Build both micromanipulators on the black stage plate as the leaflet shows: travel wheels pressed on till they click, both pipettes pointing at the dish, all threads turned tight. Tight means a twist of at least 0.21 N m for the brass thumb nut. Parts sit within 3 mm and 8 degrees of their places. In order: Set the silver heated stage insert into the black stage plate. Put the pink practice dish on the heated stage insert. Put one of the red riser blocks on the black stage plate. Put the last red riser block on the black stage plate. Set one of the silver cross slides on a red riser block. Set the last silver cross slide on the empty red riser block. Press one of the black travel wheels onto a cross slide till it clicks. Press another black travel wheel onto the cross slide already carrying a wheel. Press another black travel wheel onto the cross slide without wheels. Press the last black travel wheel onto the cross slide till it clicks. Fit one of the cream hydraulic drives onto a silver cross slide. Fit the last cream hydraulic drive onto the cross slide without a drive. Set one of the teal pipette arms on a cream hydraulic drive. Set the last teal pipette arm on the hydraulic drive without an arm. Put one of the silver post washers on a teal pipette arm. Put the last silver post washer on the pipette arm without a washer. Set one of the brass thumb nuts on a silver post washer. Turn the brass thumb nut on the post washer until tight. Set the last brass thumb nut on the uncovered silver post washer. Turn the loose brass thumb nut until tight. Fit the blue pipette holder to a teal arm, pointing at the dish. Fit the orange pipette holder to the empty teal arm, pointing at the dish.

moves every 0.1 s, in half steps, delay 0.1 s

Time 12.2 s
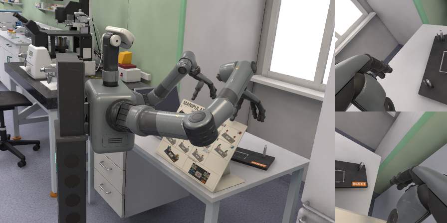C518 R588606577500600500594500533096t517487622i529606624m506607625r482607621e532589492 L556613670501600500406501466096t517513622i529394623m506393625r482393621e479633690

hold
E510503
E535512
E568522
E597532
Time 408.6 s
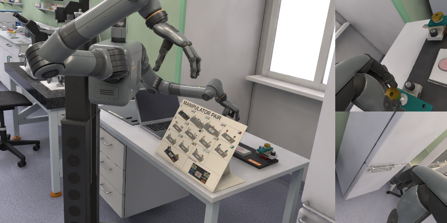C518 R509545490500600500595500469096t517487622i529606623m506607625r482607621e413546497 L595648676500600500400500492021t517473623i525436625m506435624r486457556e489611713

hold
hold
L498500499
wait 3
L501500498
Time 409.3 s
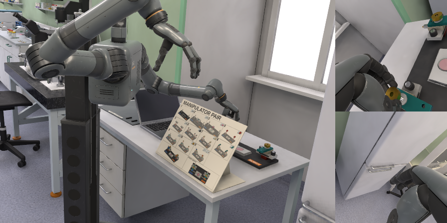C518 R509545490500600500595500469096t517487622i529606623m506607625r482607621e413546497 L595648676500600500400500492021t517473623i525436625m506435624r486457556e489611713

L502502496
L502506496
L499508497
L498508499
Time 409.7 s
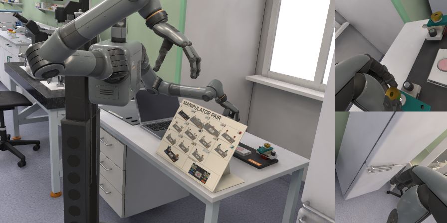C518 R509545490500600500595500469096t517487622i529606623m506607625r482607621e413546497 L595649675500600500400500492021t517473623i525436625m506435624r486457556e489611713

L500510500
L500510500
L500510500
L500510500
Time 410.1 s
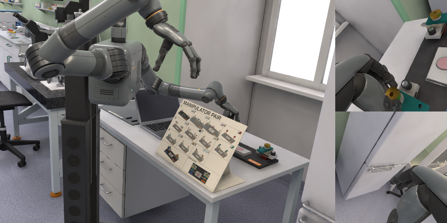C518 R509545490500600500595500469096t517487622i529606623m506607625r482607621e413546497 L595651675500600500400500492021t517473623i525436625m506435624r486457556e489612712

L500510500
Lt501485496m500507498
L500504500
hold
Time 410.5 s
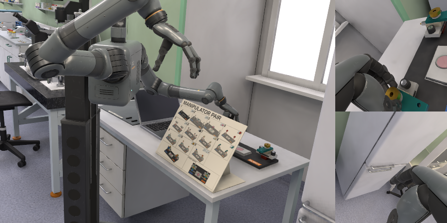C518 R509545490500600500595500469096t517487622i529606623m506607625r482607621e413546497 L595652675500600500400500492021t517473623i525436624m506435624r486457556e488612712

hold
L502500501
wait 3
Lt500491498i500504499m500504499
Lt500499500i500501500m500501500
L500502500t500501500i500499500m500499500
L500502500t500501500i500498500m500498500
Lt500501500i500498500m500498500
Lt500502500i500497500m500497500
Lt500507500i501492500m500492500r500501503
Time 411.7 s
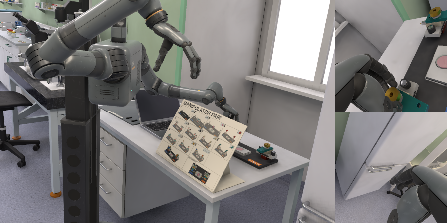C518 R509545490500600500595500469096t517487622i529606623m506607625r482607621e413546497 L595653675500600500400500492027t517476624i525434625m506433625r486457556e489612712

Lt500507500i501492500r500501505
Lt500504500r500501505
Lm500498500r500501506
Li500499500r500501505
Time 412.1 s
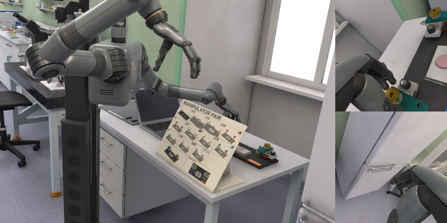C518 R509545490500600500595500469096t517487622i529606623m506607625r482607621e413546497 L595653675500600500400500492040t516482624i526426625m506425625r487459562e489612712

Lr500501504
L504500500
L512502502r500500501
L519504510
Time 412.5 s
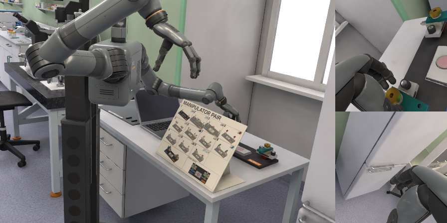C518 R509545490500600500595500469096t517487622i529606623m506607625r482607621e413546497 L596653676500600500400500492040t516482624i526425625m506425625r487460566e490612712

L524504531
L532500537
L546502520t500493500
L549502490t501492500
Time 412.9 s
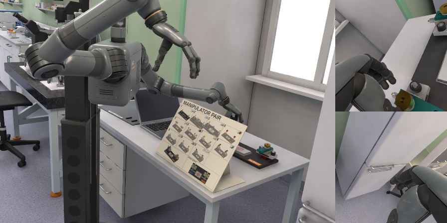C518 R509545491500600500595500469096t517487622i529606623m506607625r482607621e413546497 L604653681500600500400500492043t515484624i526425625m506425625r487460566e494611711

L532500456t503492500
L503498443
L471500448t505499500
L451502476t504504500
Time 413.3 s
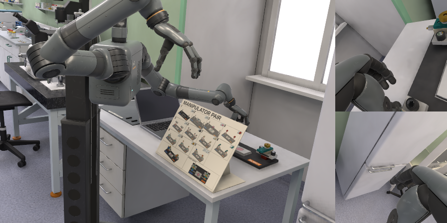C518 R510545490500600500595500469096t517487622i529606623m506607625r482607621e413546497 L605653672500600500400500493035t517476623i526425625m506425625r487460566e497612707

L453502516t501504500
L473500542t499504500
L501502555t497503500
R504500502 L525502552t494501500
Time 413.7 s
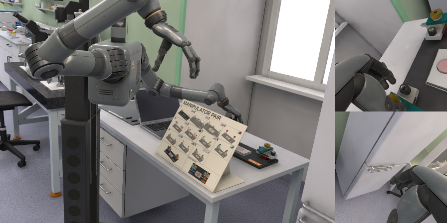C518 R509545490500600501595500469096t517487622i529606623m506607625r482607621e413546497 L598653677500600500400500492046t521488624i526425625m506425625r487460566e491612711

L545500526t494494500
L550500490t497491500
L533500454t500492500
R498502495 L505498439
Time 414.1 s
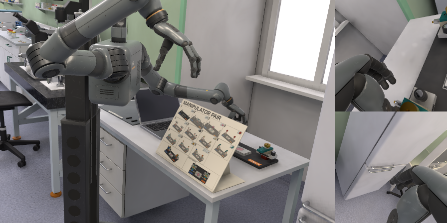C518 R510545491500600500595500469096t517487622i529606623m506607625r482607621e414546497 L606654678500600500400500492038t511480623i526425625m506425625r487460566e497611708

L474498447t505498500e491510495
L455502474t505504500e471508512
L451504515t503507501e459502526
L468504544t501509501
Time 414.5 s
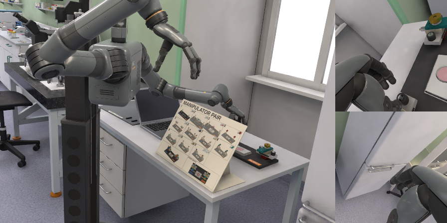C518 R509545490500600501595500469096t517487622i529606623m506607625r482607621e413546497 L599653673500600500400500493035t521477623i526425625m506425625r487460566e493613709

L499502558t498508501
R504498505 L526502554t495504500
L547502527t494497499
L550500490t497492499
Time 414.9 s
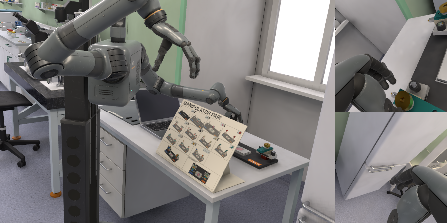C518 R510545491500600500595500469096t517487622i529606623m506607625r482607621e414546497 L604654681500600500400500492046t515487623i526425625m506425625r487460566e493611711

R502502496 L533500454t499492499
L505498439t503493500
R494502494 L474498443t507497501
R493500496 L455502469t507504502
